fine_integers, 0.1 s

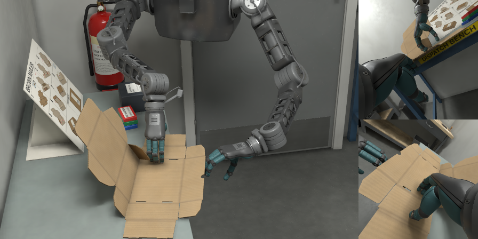R 681 73 842, -11 -3 -99, 97 23 -11, 64, tips 15 8 125, 21 89 125, 4 85 125, -13 86 121. L 672 255 779, 35 -45 -82, -50 65 -57, 75, tips 15 -1 124, 21 -93 126, 4 -90 126, -12 -92 122. Base. Camera 2157 674 1897, -81 -29 -51, -31 95 -5
68099,7265,84163,-18979,-24149,1322,6375,1498,818,12452,2116,8853,12535,365,8534,12533,-1251,8598,12122,67199,25501,77856,-9160,26714,-8419,7501,1518,-138,12448,2073,-9288,12571,350,-8990,12574,-1245,-9213,12163,0,0,0

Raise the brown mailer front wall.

67648,6982,82837,-18892,-23989,1778,6715,1508,807,12452,2116,9153,12535,402,8823,12705,-1255,8685,12113,67244,25207,80433,-8897,27063,-8177,4321,1618,-2938,12348,2073,-7688,12571,450,-8390,12474,-1248,-8772,12155,-6,12,2
